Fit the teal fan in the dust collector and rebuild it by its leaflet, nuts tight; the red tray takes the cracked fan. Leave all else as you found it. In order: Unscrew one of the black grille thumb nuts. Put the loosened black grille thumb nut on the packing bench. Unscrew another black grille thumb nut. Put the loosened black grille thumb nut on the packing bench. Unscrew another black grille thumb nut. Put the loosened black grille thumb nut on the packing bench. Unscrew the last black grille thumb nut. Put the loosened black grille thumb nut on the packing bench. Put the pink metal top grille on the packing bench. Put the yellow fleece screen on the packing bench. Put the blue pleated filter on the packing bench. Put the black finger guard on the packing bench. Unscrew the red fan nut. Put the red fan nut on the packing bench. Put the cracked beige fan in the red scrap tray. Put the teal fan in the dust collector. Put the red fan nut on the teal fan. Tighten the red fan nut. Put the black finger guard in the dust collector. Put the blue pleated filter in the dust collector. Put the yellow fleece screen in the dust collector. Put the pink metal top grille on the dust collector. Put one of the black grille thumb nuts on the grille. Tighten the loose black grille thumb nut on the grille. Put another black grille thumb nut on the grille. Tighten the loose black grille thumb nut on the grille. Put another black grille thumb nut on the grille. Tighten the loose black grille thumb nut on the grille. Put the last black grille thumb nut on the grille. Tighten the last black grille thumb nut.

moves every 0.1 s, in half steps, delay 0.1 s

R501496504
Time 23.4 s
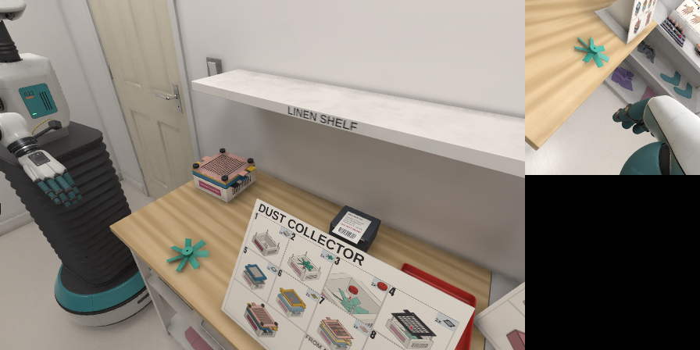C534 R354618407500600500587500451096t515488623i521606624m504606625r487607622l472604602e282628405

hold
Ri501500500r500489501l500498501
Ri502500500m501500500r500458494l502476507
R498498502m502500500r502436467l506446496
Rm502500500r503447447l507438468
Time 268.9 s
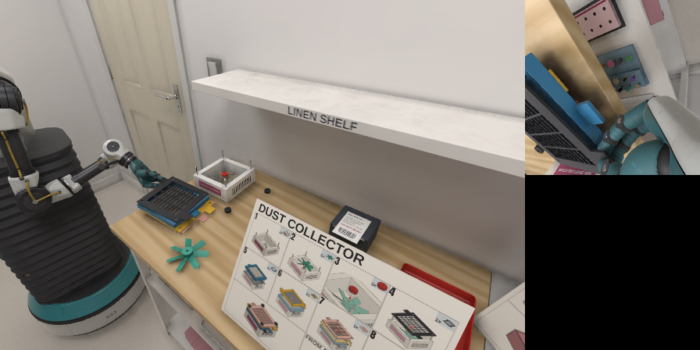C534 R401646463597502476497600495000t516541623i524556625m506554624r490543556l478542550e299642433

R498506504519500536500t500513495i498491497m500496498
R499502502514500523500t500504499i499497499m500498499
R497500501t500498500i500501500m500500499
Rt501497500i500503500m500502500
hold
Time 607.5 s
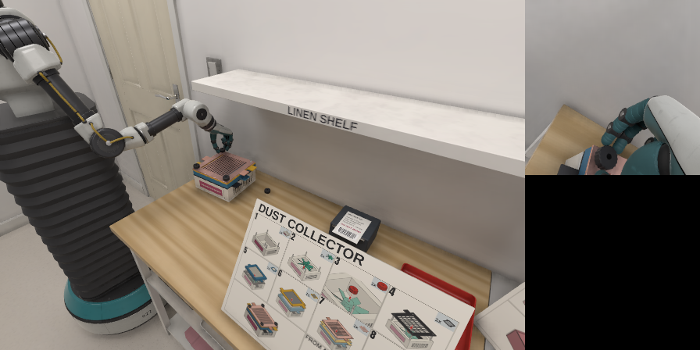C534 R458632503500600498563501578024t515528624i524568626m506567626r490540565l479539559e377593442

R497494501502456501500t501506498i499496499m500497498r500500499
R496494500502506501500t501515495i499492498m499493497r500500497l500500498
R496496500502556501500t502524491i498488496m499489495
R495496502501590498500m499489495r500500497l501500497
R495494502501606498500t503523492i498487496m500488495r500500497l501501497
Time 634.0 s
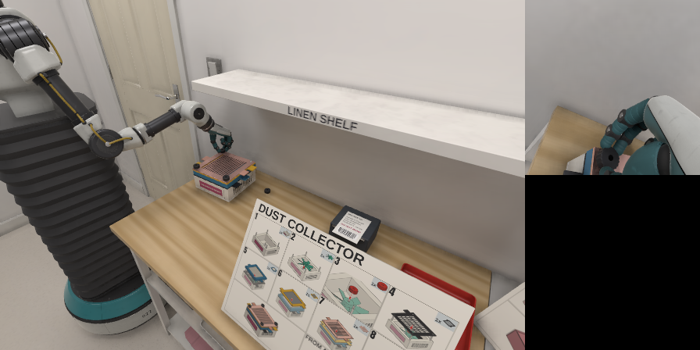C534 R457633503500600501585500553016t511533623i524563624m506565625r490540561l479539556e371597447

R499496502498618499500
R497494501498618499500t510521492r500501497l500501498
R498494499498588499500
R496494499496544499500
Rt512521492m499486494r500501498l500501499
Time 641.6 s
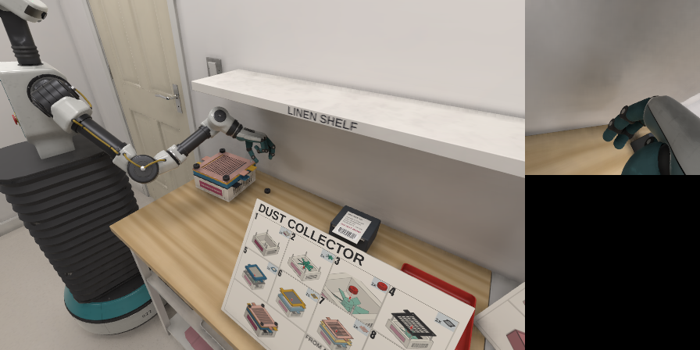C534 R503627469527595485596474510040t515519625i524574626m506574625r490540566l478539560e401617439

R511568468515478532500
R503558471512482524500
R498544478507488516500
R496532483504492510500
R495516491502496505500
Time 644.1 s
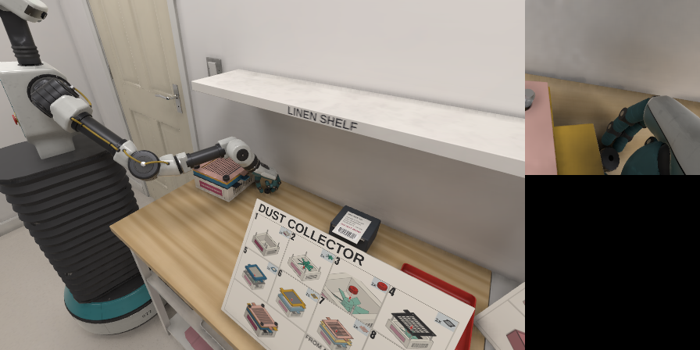C534 R506657462500600501596500528028t515526624i524568625m506569625r490540566l478539560e404612436

Rt501507498i500496499m500495499r500501498l500500498
Rt499496501i500502501m500501501r500500501l500500501
Rt500506499i500497500m500497500r500500499l500500499
Rt501513496i499494498m500494498r500500497l500501498
Rt502519494i499490497m499491497l501500497
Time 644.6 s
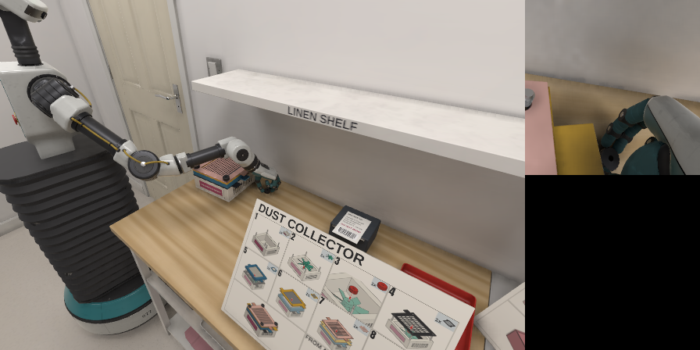C534 R506657462500600500596500528022t515530624i523566625m506568625r490541565l479539559e404612436

Rm499491497l501500498
Rt501516495m500490497r500500497l501501498
Rl500500498
Ri499493498m500489496r500500497l500500498
Rr499501497l500500498
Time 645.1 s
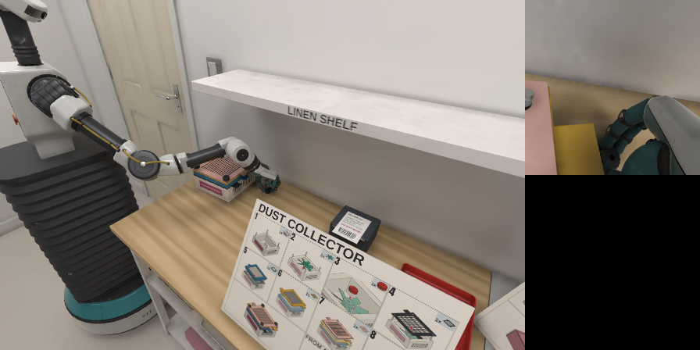C534 R506657462500600500596500528016t516534623i524563624m506566625r490541560l479540555e404612436

hold
hold
R497474501t500516494m500490496r500501498l500501498
R497450501500498500500
R499432502500490500500
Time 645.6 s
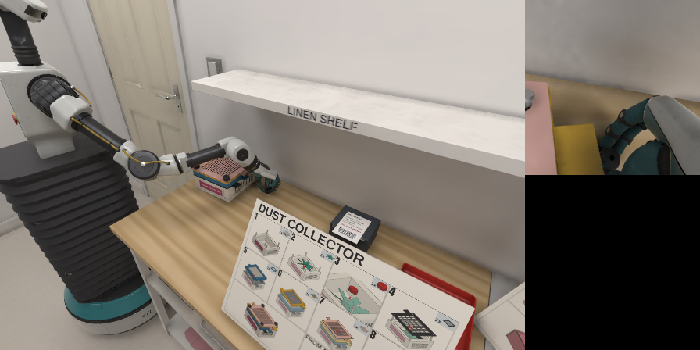C534 R506657462500600500596500528016t516534623i524563624m506566625r490542558l479540553e404612436

R499428508500480500500
R491414522500464500500
R478408534500450500500
R462412545500444500500
R450426553500442500500
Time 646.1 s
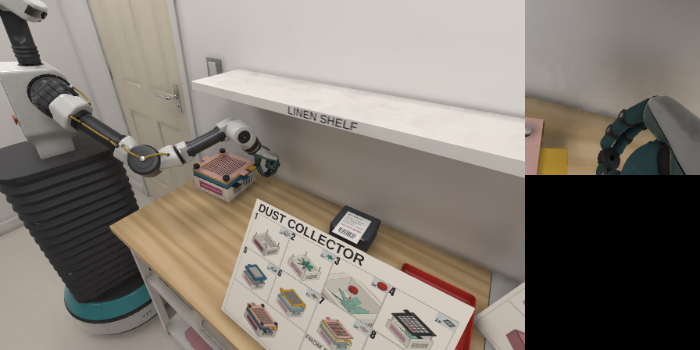C534 R504637466500600500587500550016t516534623i524563624m506566625r490542556l478541551e408605433

R445450556500448500500
R451474551502454501500
R461492543502464501500
R471500534502472501500
R482502519500484500500
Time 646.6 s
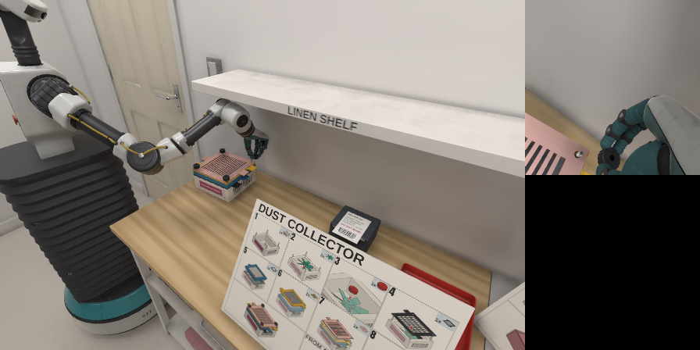C534 R493627479501600500558500581016t516534623i524563624m506566625r490542556l478541551e409603432

hold
hold
hold
R487502501
R478508502
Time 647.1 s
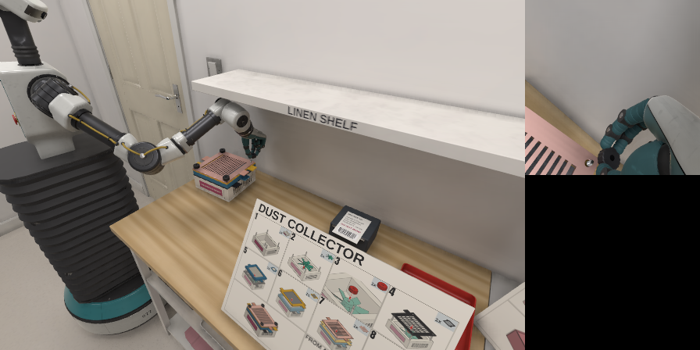C534 R491627481500600500552500585016t516534623i524563624m506566625r490542556l478541551e409603432

R480510503
R489506500
R496504500
R497506501
R497510501
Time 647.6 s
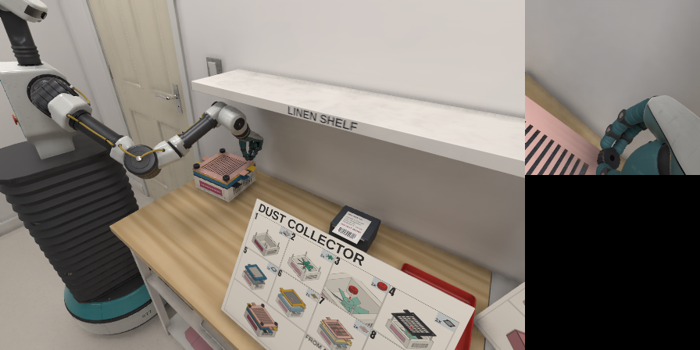C534 R489630481500600500552500585016t516534623i524563624m506566625r490542556l478541551e407604429

R498510499
R496506499
hold
hold
R496496500499538502500t500519493i499492498m500487495r500501500
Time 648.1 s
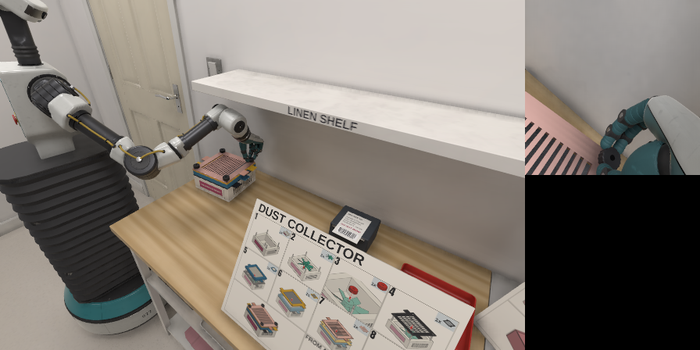C534 R489632481501600500552500585016t516534623i524563624m506566625r490542556l478541551e407605429

R497496503499576502500
R496498505499598502500
R497498503500604500500t501520493
R499498504500612500500
R499498504498614499500
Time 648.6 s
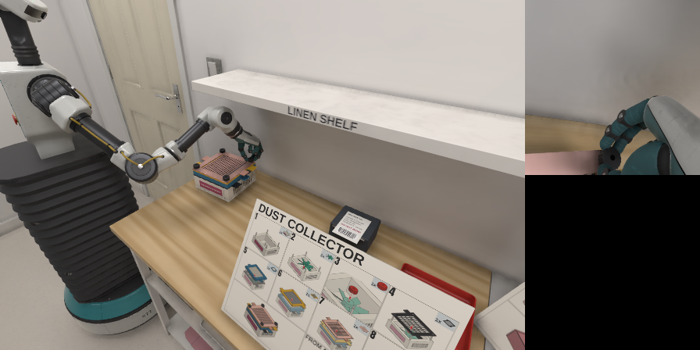C534 R489632482499600501595500531015t514534623i524562625m506567625r490543556l478541551e402614434

R499496504497606501500t501514495i499495498m500490496
R497496503497568501500t500504499i500499500m500497499
R496496500497518501500t500499500i500501500m500501500
R496496494498456499500t501496500i500503500m500503500
R497496490500410500500t500496500i500504500m500504500
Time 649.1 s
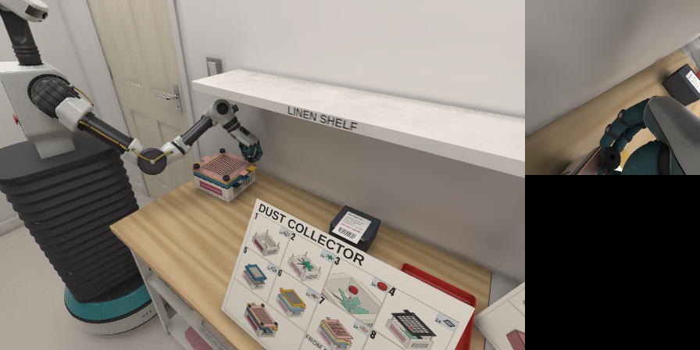C534 R489632483499600501597501477018t514533623i525564625m507569625r490543556l478541551e401619456

R499496491500388500500m500503500
R500494496502384501500i500502500m500499500
R498494499503390499500t500499500
R499492502504400500500t501500501i499499500r500498505l500499504
R499492502503404499500t501502501i499497501m500495500r500497510l501498509
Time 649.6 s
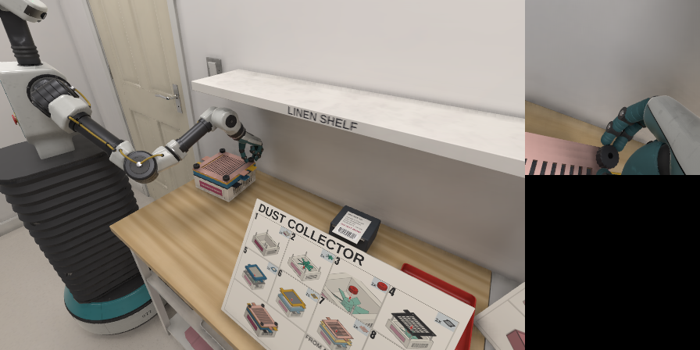C534 R489633481499600499576501565024t514529623i524568625m507570625r490543556l478541551e404610431

R500492500503406499500
R498494499503418499500i500496500m500495500
R497494501504452501500t500499500i500499500m499500500l500500501
R497494501502494501500t500508498i499495499m500497499r500500499l500500499
R496494499498544499500t501518494i499492497m500494497r500500497l500500497
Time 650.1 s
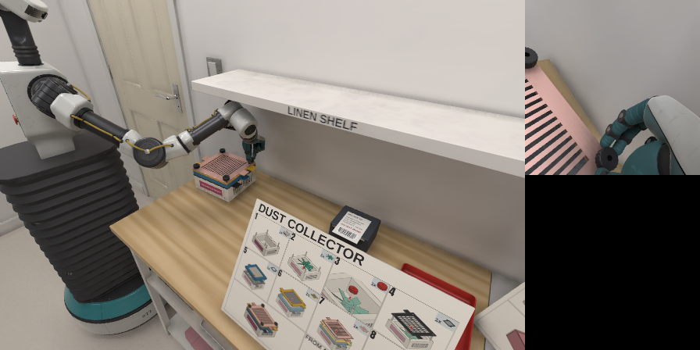C534 R490632481499600500524500597021t515530625i524565626m506566625r490540566l479539560e412601437

R494494498498578499500t502523492i498489496m500490496
R496494500501592498500t502516494i499491497m499493497r500500497l501500497
R497494503501594498500t503517494i498490497m499491497r500500497l501501497
R497494503498600499500t504519493i498489496m499490496
R497494503500608500500t504522492i498487496m500489496r500500497l500500498
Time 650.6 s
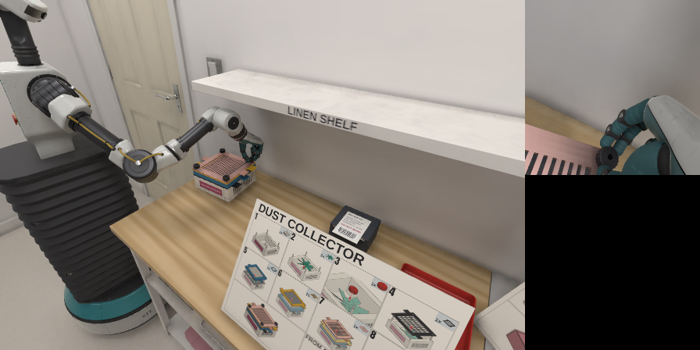C534 R489632481499600500581500559016t514533624i524564625m506565625r490540561l479540555e405609429

R497494503500612500500m500490496r500500497l500500498
R497494503498614499500i498488496l500500498
R497494503497594501500t502513496i499493498m500495498r500500499l500500499
R497494503497552501500t500501500i499500500m500499500r500500502l500500501
R496494499497498501500t500498500i500502500m500502500r500500502
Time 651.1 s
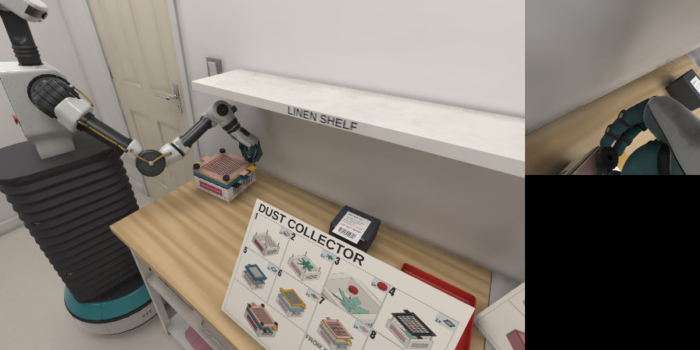C534 R489632482499600501596501474017t515532624i524564625m506564625r490540558l479540553e401619453

R497494497498440499500t501496500i500504500m500504500
R497496497500402500500t501496500i500504500m500504500
R496496499502386501500
R498496499502386501500t500497500i500501500m500501500r500500501l500500501
R498496499502392501500t500497500i500501500r500500502l501499502
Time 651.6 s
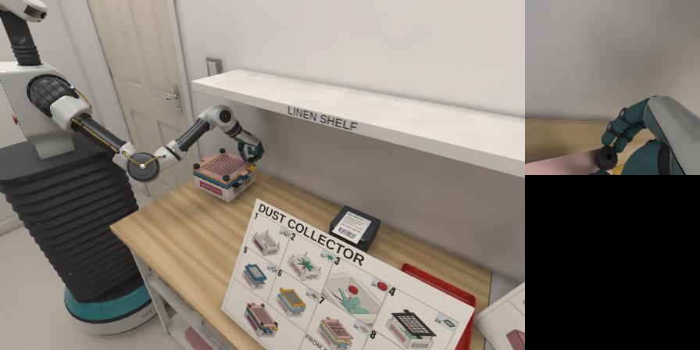C534 R489632481499600500593501537026t515527624i524569625m506569625r491540560l479540554e402615437

R498496499502398501500t500504500i500495500m500496500r500501506l500499505
R497494501504404501500t500504500
R500494500504406500500m500496500
R497494501504428500500t500501500i500499500m500501500
R496496500503462499500t500506498i499496499m500498499r499500499
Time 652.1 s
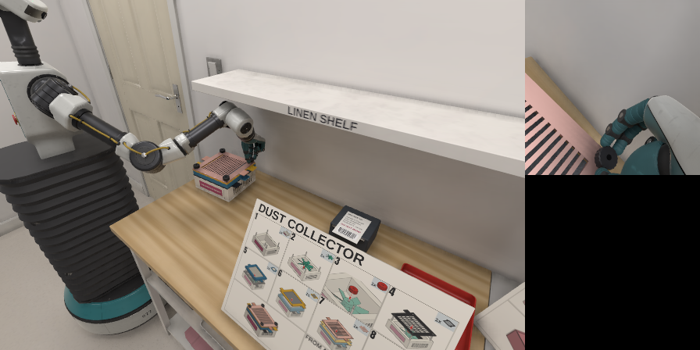C534 R490632481499600500532500595021t515530624i524565626m506565625r491541566l478539559e410603434

R496496499500510500500t501516495i499492497m500493497r499500497l501501498
R496496500500556500500t502520493i498490497m500490497
R496494500498584499500t501515496i499492498m500494498r500500497l501501497
R495494502498594499500m500494498r500500497
R497494503500596500500t502517495i498489497m500491497l500500498
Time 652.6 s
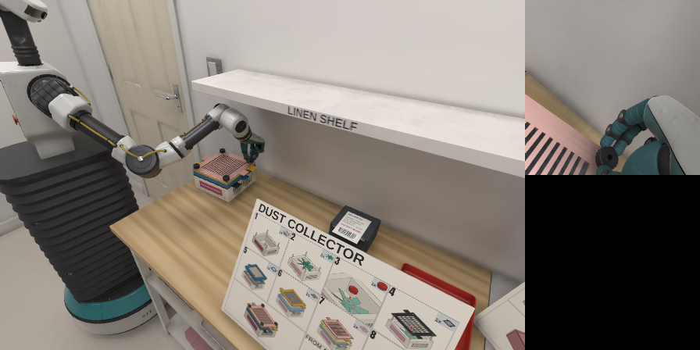C534 R490632481499600500560501580017t515533623i524564625m506565625r490541563l479540557e407605431

R497496503500602500500t503520493i498488496m500490496r500500497l500500498
R497496503500610500500t503522492i498488496m499489496l500500498
R497494503498614499500m499490496r500501497l500501498
R497494503498614499500t503520493i498490497m499491497r500500498
R497494503498582499500t501509498i499495499m500496499r500500499
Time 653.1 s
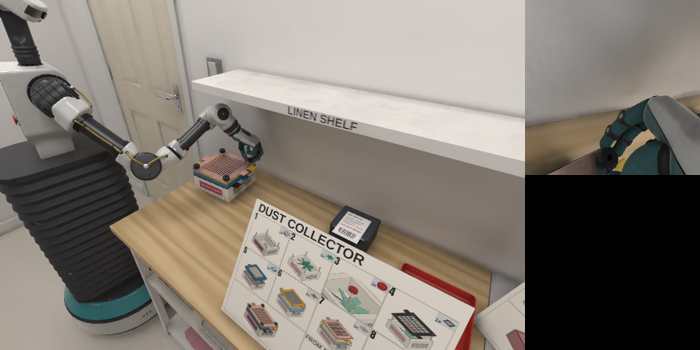C534 R489632482499600501600501498016t515532624i524563625m506564625r490541559l478541553e401617443

R497494501497540501500t500499500i500501500m501501500r500500501l500499501
R496496499497478501500t500497500i500503500m501503500
R497496497500424500500t501496500i500505500m501504500
R497496497500394500500t501494500i500505500m500506500r500500502l500500502
R496496499502384501500t501494500r500500503l500500503
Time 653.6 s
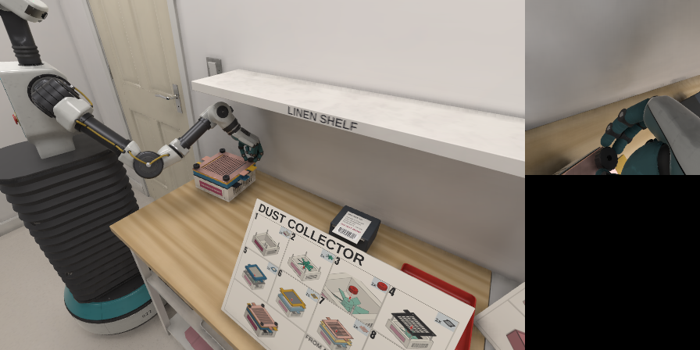C534 R490632481500600500600500505024t515528624i524567625m507568625r490541560l478540554e401618448

R497496501502390501500t500496500m500501500r500500504
R498494499502396501500
R498494499502402501500t500505500i499495500m500495500r500499504l501499503
R500494500504404501500m500495500
R500496500504408500500i500495500m500495500
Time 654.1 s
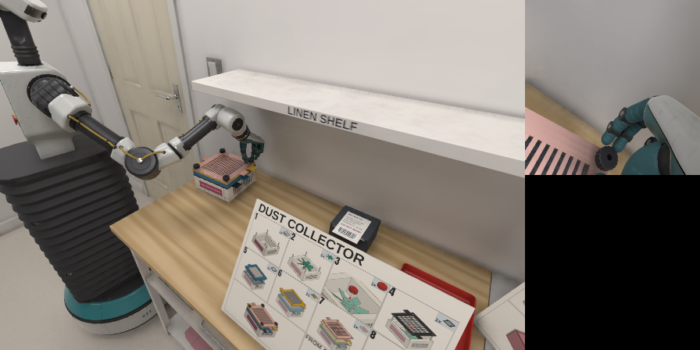C534 R490632481499600499556502583027t515526624i524568625m506568625r490540565l478539558e406607431

R497496501504438500500t500504500i500499500m500495500
Rt500501500i500498500m500499500
R494494498498526499500t501509497i499495498m500497498r500501498l500500499
R494494500498568499500t501516494i499491497m499494496r500500497l501500497
R494496500500590500500t501513496i499493498m499494497
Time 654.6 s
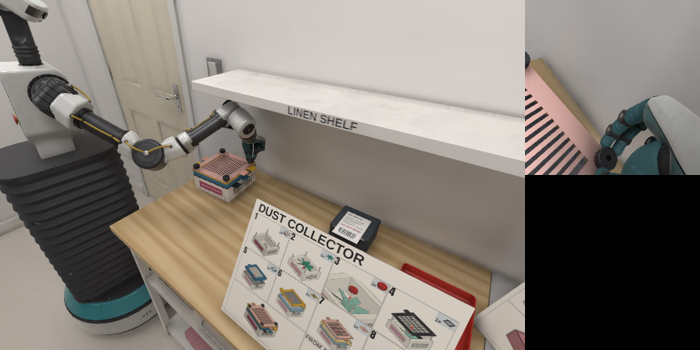C534 R490632481499600500530500595020t515530624i524565626m506564625r490540566l479539559e411602436

R495494502500594500500t502513496i499492498m500492497r500500497l501501497
R497494503500598500500t503515496i498490498m500491497r500500497l501501497
R497494503498604499500t503517494i498489496m500490496r500500497
R497494503498610499500t503520493i498488496m499489496r500500497l500500498
R497494503498614499500r500500497l500500498
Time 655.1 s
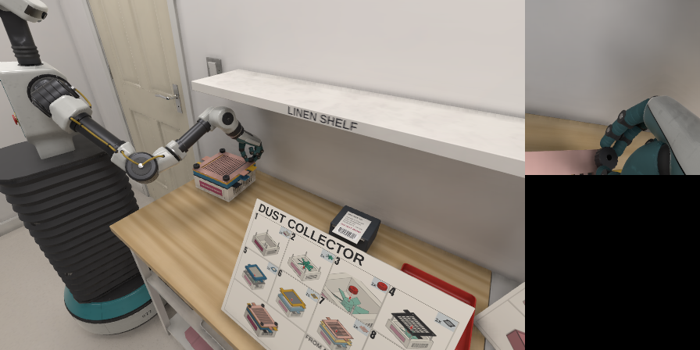C534 R490632481499600501595501532017t515532623i524564625m506564624r490540561l479540555e403613434

R497494503498608499500t502515495i499491497m500492497r500500498
R497494503498572499500t501505498i500497499m500498499r500500501l501500500
R497494503498532499500t500499500i500501500m501502500l501500501
Rt501497500i500504500m500503500
R496494500t501496500i499505500m500504500l500500501
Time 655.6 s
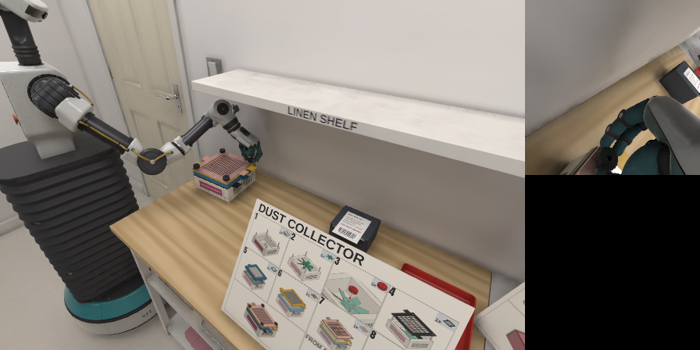C534 R490632482500600501596501471020t514530623i524565625m506565625r491540560l479540554e401619455

hold
Rt500497500i500502500r500500501l500500501
Rt500497500i500501500m500501500r500500502l500500502
R498498499498476499500t500497501m500501500
R498498499498432499500r500500502
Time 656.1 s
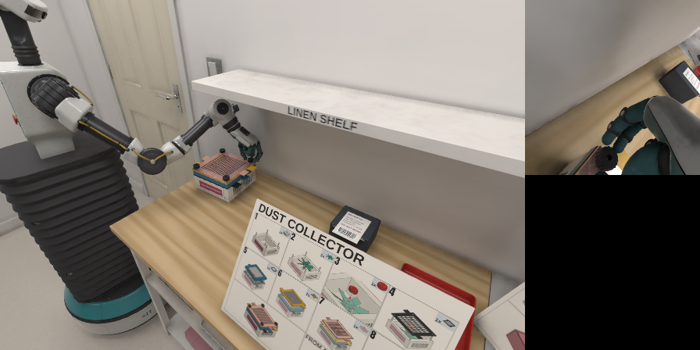C534 R489632482499600501596501472028t515526623i524569625m506569625r491540562l479540556e401619456

R497498497498398499500r500500502l500500502
R497496497500384500500
R496496499502388501500r500500502l500500502
R498494499502394501500l500500502
R498494499502402501500t500505500i500496500m500496500r499500502l500499502
